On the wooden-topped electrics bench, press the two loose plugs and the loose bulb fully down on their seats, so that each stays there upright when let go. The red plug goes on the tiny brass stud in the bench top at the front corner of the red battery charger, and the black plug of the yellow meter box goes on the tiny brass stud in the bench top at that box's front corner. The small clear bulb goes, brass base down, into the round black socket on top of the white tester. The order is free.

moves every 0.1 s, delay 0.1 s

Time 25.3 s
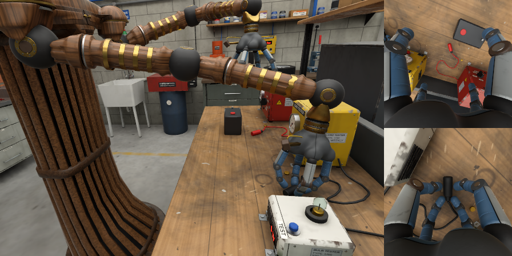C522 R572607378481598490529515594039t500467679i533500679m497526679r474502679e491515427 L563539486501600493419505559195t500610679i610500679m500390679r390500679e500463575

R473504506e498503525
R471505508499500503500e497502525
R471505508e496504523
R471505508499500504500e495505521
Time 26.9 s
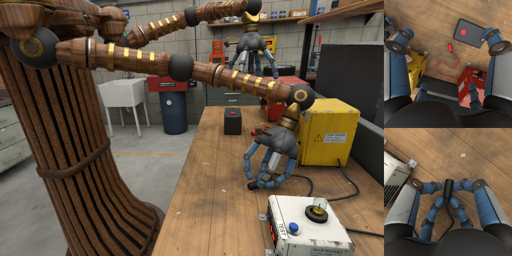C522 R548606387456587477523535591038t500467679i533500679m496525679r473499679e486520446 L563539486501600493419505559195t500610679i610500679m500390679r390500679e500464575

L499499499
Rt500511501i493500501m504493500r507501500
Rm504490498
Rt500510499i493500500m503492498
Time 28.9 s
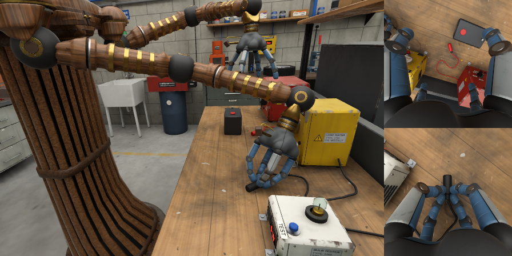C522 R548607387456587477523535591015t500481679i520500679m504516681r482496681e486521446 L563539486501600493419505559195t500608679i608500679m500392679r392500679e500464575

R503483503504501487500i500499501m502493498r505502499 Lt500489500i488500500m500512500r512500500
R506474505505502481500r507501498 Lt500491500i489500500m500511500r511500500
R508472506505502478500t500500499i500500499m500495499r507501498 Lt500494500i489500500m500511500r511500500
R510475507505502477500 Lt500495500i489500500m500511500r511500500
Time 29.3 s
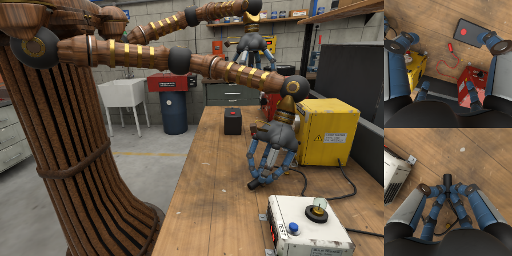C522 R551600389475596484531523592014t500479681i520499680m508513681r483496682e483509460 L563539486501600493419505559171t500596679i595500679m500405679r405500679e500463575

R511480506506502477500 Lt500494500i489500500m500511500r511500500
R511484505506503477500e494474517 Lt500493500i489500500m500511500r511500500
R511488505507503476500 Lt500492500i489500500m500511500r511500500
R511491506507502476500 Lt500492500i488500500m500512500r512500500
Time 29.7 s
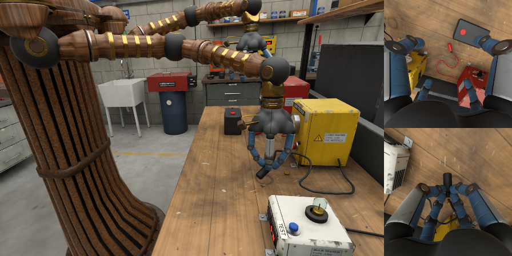C522 R558592393513599496540498592014t500480680i520499679m508513681r484495682e479497470 L563539486501600493419505559145t500586679i579500679m500421679r421500679e500464574

R510495507507502477500 Lt500491500i488500500m500512500r512500500
R510499507508502477500 Lt500491500i488500500m500512500r512500500
R510502506509502477500 Lt500491500i488500500m500512500r512500500
R509505504509502477500e503501495 Lt500491500i488500500m500512500r512500500
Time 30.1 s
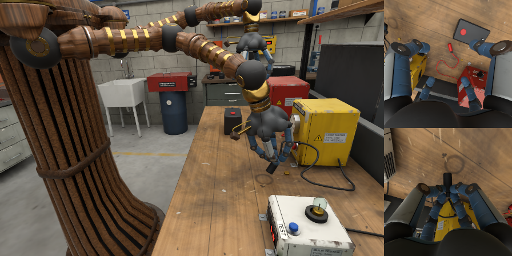C522 R564591396542591506538476589014t500479680i521499680m508513681r484495682e477493473 L563539486501600493419505559123t500576679i566500679m500434679r434500679e500464575

R508508503509502478500 Lt500490500i488500500m500512500r512500500
R506509503509502480500 Lt500488500i488500500m500512500r512500500
R504509503508501482500e501534497 Lt500488500i487500500m500513500r513500500
R504508503507500484500e498541500 Lt500488500i487500500m500513500r513500500
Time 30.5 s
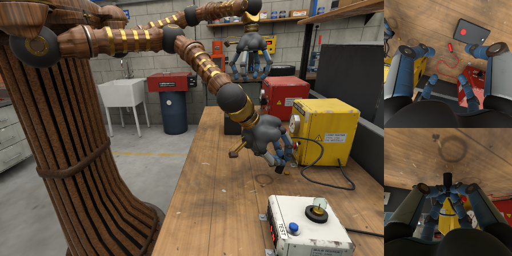C522 R568593398567572515531454583014t500479680i521499680m508513681r485495682e477500472 L563539486501600493419505559094t500562679i551500679m500449679r449500679e500464575

R502507502506500487500e497540499 Lt500487500i487500500m500513500r513500500
R501505502505500490500e497532498 Lt500487500i487500500m500513500r513500500
R500504501503500493500t500501498i499501499m499496498e498522498 Lt500487500i488500500m500512500r512500500
R500502500t500502497i498501498m500494498r506502498e500511497 Lt500487499i494500499m500506499r506500499
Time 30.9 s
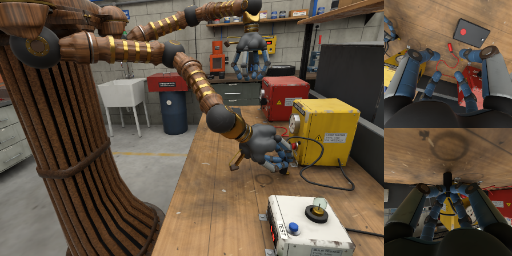C522 R570595399579558520522443579013t500480679i521500679m508513681r484495682e476512473 L563539486501600493419505559058t500544679i534500680m500466680r466500680e500464575

R499502500501499499500i497501498m501494498 Lt500487499i496500499m500504499r504500499
R499501500i496501498m502493497r507501498 Lt500497499i494500498m500506498r506500498
Rt500500501i496501499 Lt500492496i483500493m500517493r517500493
Ri498500500m502492497 Lt500497500i500500501m500500501r500500501
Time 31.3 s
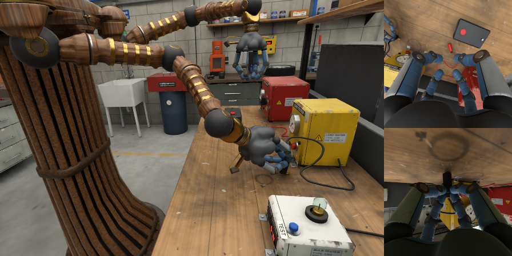C522 R570595399579557521521442579012t500481677i520500679m509513682r485495683e476513472 L563539486501600493419505559038t500533677i525500677m500475677r475500677e500464575

Lt500499501i505500502m500495502r495500502
L497498498t500500502
Lt500497498i495500497m500505497r505500497
Lt500490495i482500491m500518491r518500491
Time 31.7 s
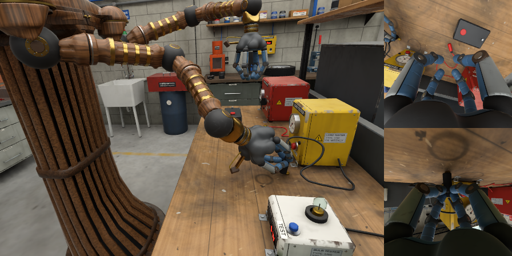C522 R570595399579557521521442579011t500481678i520500679m509512682r485495683e476513472 L563539485501600493419505559038t500530678i528500678m500472678r472500678e500463574

Lt500500501i500500501m500500501r500500501
Lt500499500i499500500m500501500r501500500
Lt500505503i512500505m500488505r488500505
R499500499e499506500
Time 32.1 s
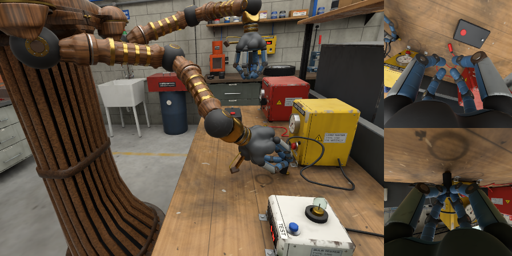C522 R570595399579557521521442579011t500481678i520500679m509512682r485495683e476513472 L563539485501600493419505559029t500527677i522500676m500478676r478500676e500463574

R498498499500500500500e497510502
R499497499501501498500e497512501
R501498500503502497500t500499501i499501500e498514498
R501500500504502496500i499501499
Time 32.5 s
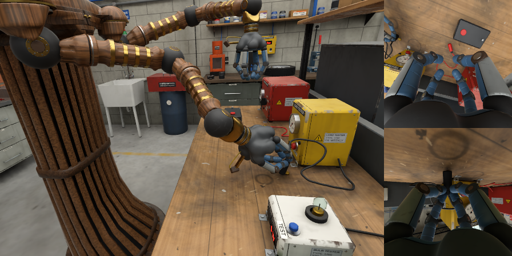C522 R570594399580556521521441578009t500481678i521498679m509510681r489496681e474517473 L563539485501600493419505559040t500530678i529500678m500471678r471500678e500463574

R502500500504502496500
R501500499503502496500e501507495
R501500499503501497500r501500500e499511497
R500500499502501498500
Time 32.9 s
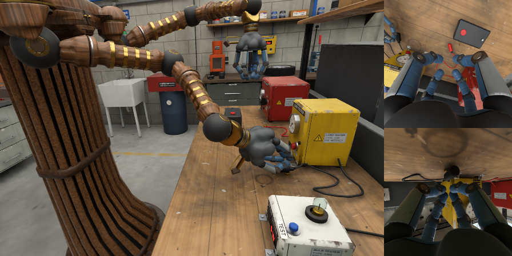C522 R571595399584550522520435574009t500480679i521498679m509509681r491496680e474520473 L563539485501600493419505559040t500530678i530500679m500470679r470500679e500463575

hold
R498499500
hold
Rt500503499i496502499m494504498r493503498
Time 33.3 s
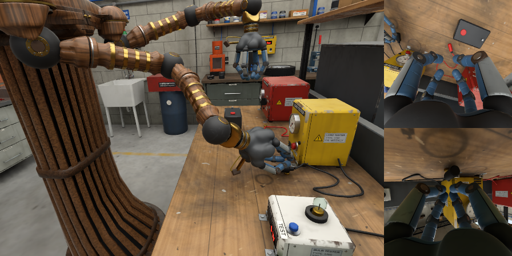C522 R572595399584549522520434573009t500480679i521498679m509509681r491496681e474520473 L563539485501600493419505559040t500530678i530500679m500470679r470500679e500463575

R499498500499501503500t500498499i501502499m493517500r487504498
R500496501499503508500t500491500i508502500m494523501r481503499
R500494503498505513500t500485500i514501500m496521499r480501500
R500493503497507516500t500487500i514501501m498515499r484500501e499474510
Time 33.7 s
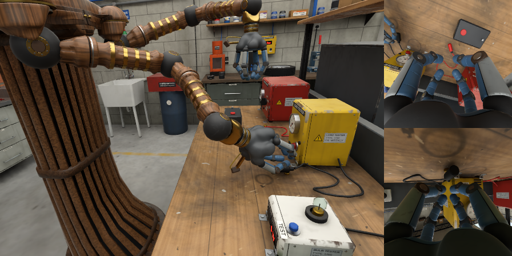C522 R572594400581556519527437573031t500475679i524500678m502525680r477500678e473516476 L563539485501600493419505559040t500530678i530500679m500470679r470500679e500463575

R500492503496508518500e499469510
R501491504496508518500
R501492503496507517500
R501493502497506516500
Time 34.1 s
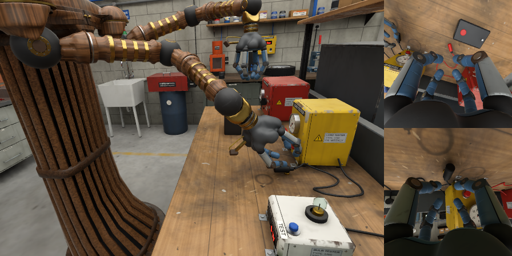C522 R572592401563577505551453572052t500464679i536500679m501536679r465500679e472504480 L563539486501600493419505559040t500530678i530500679m500470679r470500679e500463574

R500494501498506514500
R500495500498505511500e503489496
R500496501498503506500e503493496
hold
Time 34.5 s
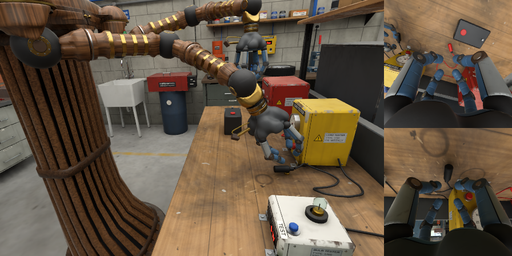C522 R572590402551586499563464569052t500464679i536500679m501536679r465500679e472498480 L563539485501600493419505559040t500530678i530500679m500470679r470500679e500463574

hold
hold
R499503498502501499500
R500507498504503498500
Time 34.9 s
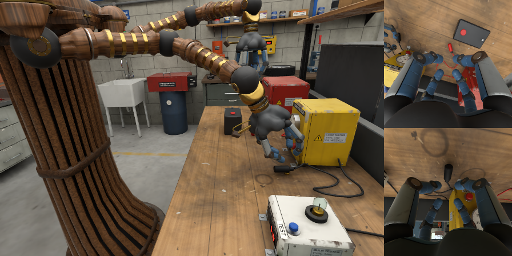C522 R572591402551586499563463568052t500464679i536500679m501536679r465500679e472498480 L563539485501600493419505559040t500530678i530500679m500470679r470500679e500463575

R501511497506505497500
R502513497508506497500
R501515497507506497500
R501516498505504497500e507508488
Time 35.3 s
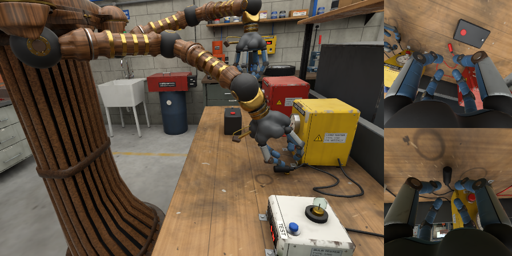C522 R573595401553584503567456560052t500464679i536500679m501536679r465500679e475500476 L563539485501600493419505559040t500530678i530500679m500470679r470500679e500463575

R499516498503502498500
R499513498
R498510500
R498507500
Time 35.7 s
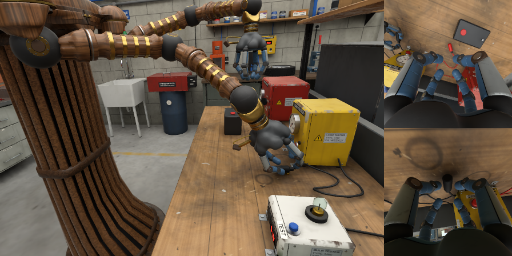C522 R574603401555583504568452556052t500464679i536500679m501536679r465500679e476504475 L563539485501600493419505559040t500530678i530500679m500470679r470500679e500463575

R498504500
R499501499
hold
hold
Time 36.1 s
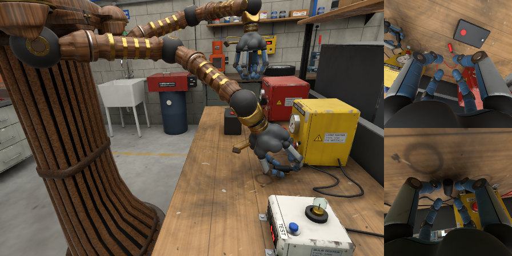C522 R574604401555583504567452556052t500464679i536500679m501536679r465500679e475505475 L563539485501600493419505559040t500530678i530500679m500470679r470500679e500463575

Rt500511501i493500501
Rt500510502
Rt500510502i493500501
Rt500510501i493500501
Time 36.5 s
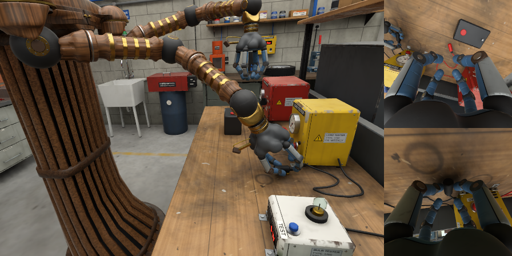C522 R574604401555583504567452556042t500475681i530501681m501536679r465500679e475505475 L563539485501600493419505559040t500530678i530500679m500470679r470500679e500463575

Rt500510500i493499500
Rt500511499i493497500
Rt500511499i493494500
Rt500513498i493491500
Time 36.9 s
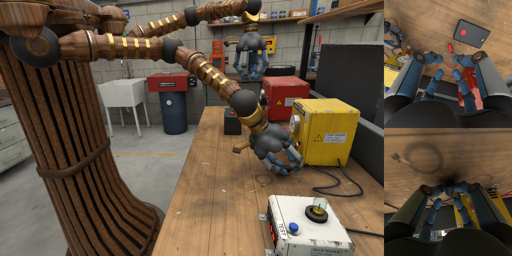C522 R573604401555583504568452556035t500481684i530504684m501536679r465500679e475505475 L563539485501600493419505559040t500530678i530500679m500470679r470500679e500463575

Rt500519493i493488500
Rt500527484
hold
hold
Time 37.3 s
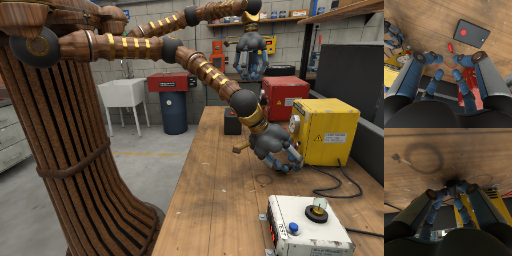C522 R574604401555583504568452556017t500500675i536500688m501536679r465500679e475505475 L563539485501600493419505559040t500530678i530500679m500470679r470500679e500463575

hold
Rt500484507
hold
Rt500488505
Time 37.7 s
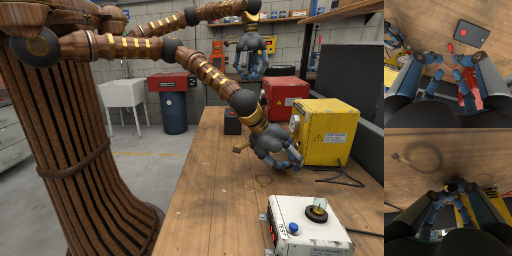C522 R574603401556583504568452556026t500490678i537495688m501536679r465500679e475504475 L563539485501600493419505559040t500530678i530500679m500470679r470500679e500463575

Rt500487504
Rt500488503
Rt500492502
R495495498
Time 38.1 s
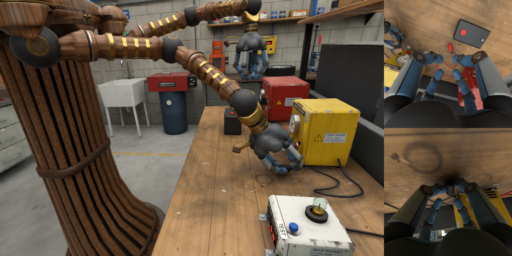C522 R574604401555583504567452556038t500478682i534495687m501536679r465500679e475505475 L563539485501600493419505559040t500530678i530500679m500470679r470500679e500463575

R490488497500499500500e500492501
R481487492498496501500e500493501
R471490486496492501500e500501500
R465494482496490501500e500507499
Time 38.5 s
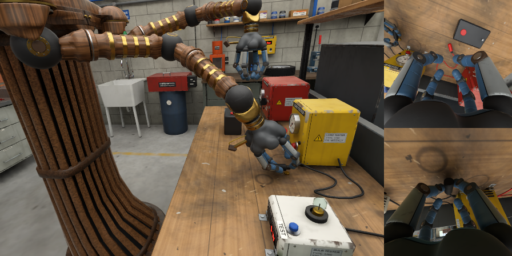C522 R566599398554584505564455562040t500476682i533494687m501536679r465500679e475502476 L563539485501600493419505559040t500530678i530500679m500470679r470500679e500463574

R463497480495489502500e502510495
R463500480495490502500e502511495
R463504481497492501500e503513493
R466505483497493501500e503512493
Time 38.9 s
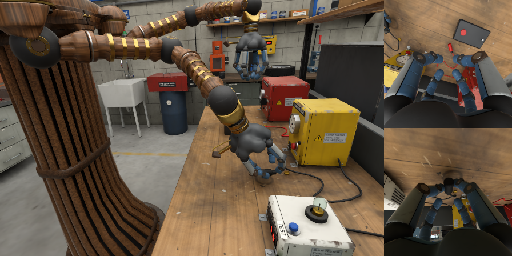C522 R549600389552585507554461574040t500476682i533494687m501536679r465500679e475506476 L563539485501600493419505559040t500530678i530500679m500470679r470500679e500463575

R469505485497494501500e503512492
R474506488498495501500e502512494
R481509491499497501500e502513493
R489511495e502511493
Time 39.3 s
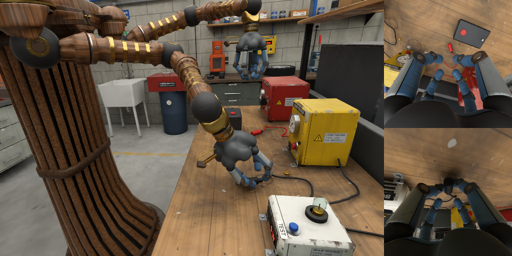C522 R540603384551586508550463579040t500476682i533494687m501536679r465500679e475511474 L563539485501600493419505559040t500530678i530500679m500470679r470500679e500463575

R495511497e501508496
R498509499500500500500t500512499e501505497
Rt500511499e500505499
Rt500512499
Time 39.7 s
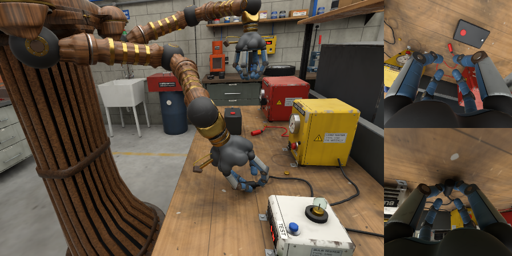C522 R538605383550586508550464579038t500478684i529501686m501536679r465500679e475513473 L562539485501600493419505559040t500530678i530500679m500470679r470500679e500464574

Rt500518494
Rt500525488
Rt500529483
hold
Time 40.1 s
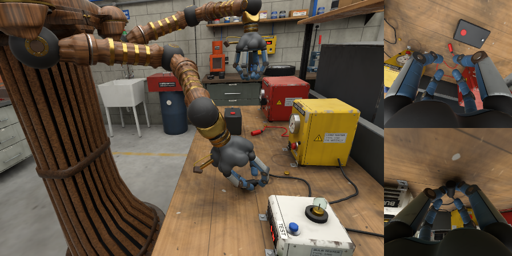C522 R539604383550586508550464579019t500497676i533505687m501536679r465500679e476513473 L563539485501600493419505559040t500530678i530500679m500470679r470500679e500464574

R500506502t500515488
Rt500502494
Rt500490501
Rt500485506
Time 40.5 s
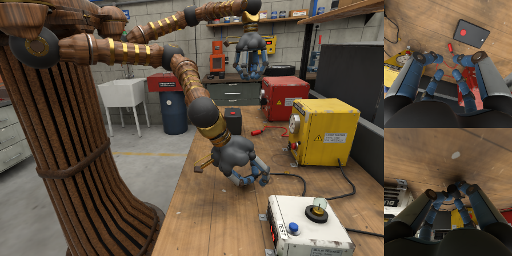C522 R539604384551586509550463578020t500497672i533502687m500537679r465500679e476512473 L563539486501600493419505558040t500530678i530500679m500470679r470500679e500464575

Rt500488504
Rt500506495
R499506500t500514492
Rt500521487
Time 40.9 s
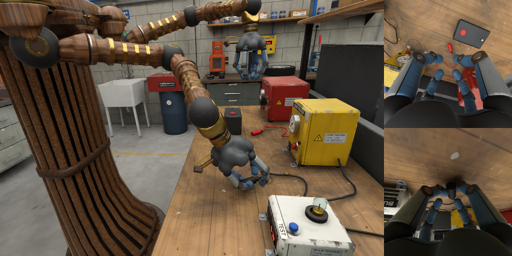C522 R539605383550586509550463578024t500493673i531504687m500536679r465500679e476513473 L563539486501600493419505559040t500530678i530500679m500470679r470500679e500464574

Rt500521485 L499499499
Rt500521485m499498499
Rt500513493m499495498
Rt500501502i492489498m499491497
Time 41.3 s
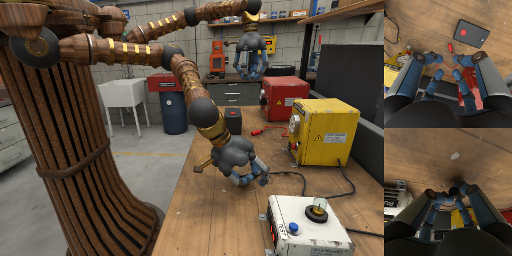C522 R539605384550586509550463578008t500513661i529502686m499541680r465500679e476513473 L563539486501600493419505559040t500530678i530500679m500470679r470500679e500464574

Rt500487509i496492499
Rt500489506i497494500
hold
R499506499
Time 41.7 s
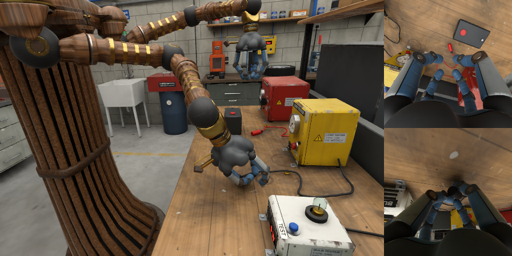C522 R539604384551586509550462578009t500506666i531501687m498534678r465500679e476512473 L563539485501600493419505559040t500530678i530500679m500470679r470500679e500464574

hold
R498506499t500495503i497496500m502499500
R497503499t500499501i499499500m501500500
R496501499t500500499i501500500m500501500r499500500
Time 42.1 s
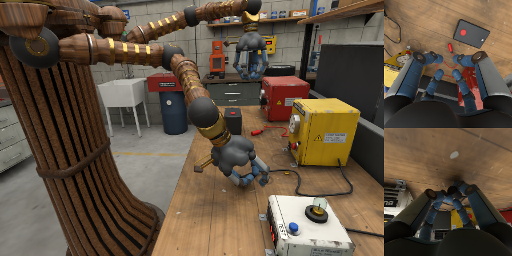C522 R539604384551586509550463578010t500505666i531502687m497534678r465500679e476512473 L563539485501600493419505559040t500530678i530500679m500470679r470500679e500464574

R496501500t500499500m501502500r498500500
Rt500498500i502499500m501503500r497500500
Rt500497500i502498499m501503500r497500500
R499498500499500501500t500484507i503497496m503508501r494500500
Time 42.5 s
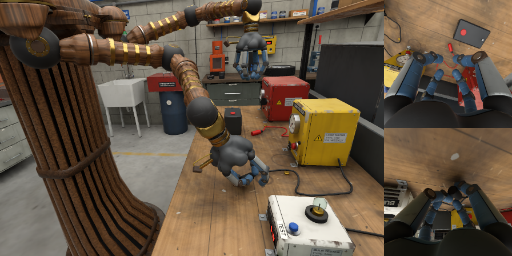C522 R538604384550586508550463579014t500503665i533503686m496537678r461500679e475513473 L563539485501600493419505559040t500530678i530500679m500470679r470500679e500463575

R500490500499500505500t500467511i506497493m504516501r490500500
R501481501500500510500t500462510i506497491m504519501r487500500e504483497
R503477501499501517500t500467506i504498492m501511500r492500500e506478494
R505479500498502523500t500491502i501500497m500502500r498500500
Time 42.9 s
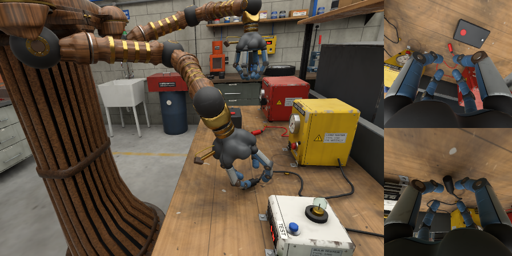C522 R538598384537593507555472579071t500463678i538499677m500554679r450500679e476506474 L563539486501600493419505559040t500530678i530500679m500470679r470500679e500463575

R507482499498502526500t500502501i498501502m500496500r502500500
R508487499498502528500i497501503m500495500r504500499
R509491499498502528500m500495500r504500500
R508494498498502528500i498500500m500495500r505500500e517507461
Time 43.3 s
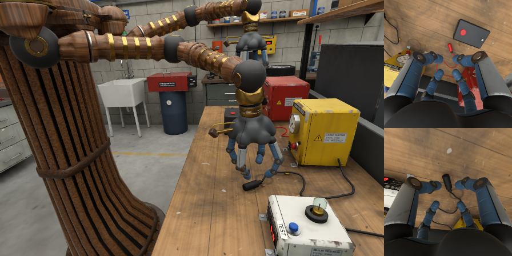C522 R541592384493600502564503577064t500465679i536500679m500548679r454500679e480505466 L563539485501600493419505559040t500530678i530500679m500470679r470500679e500463575

R507498499498502526500m500495500r505500500
R506501499498502523500i499500500m500495500r505500500
R505503500499502521500m500496500r504500500
R504503499500502519500m500496500r504500500
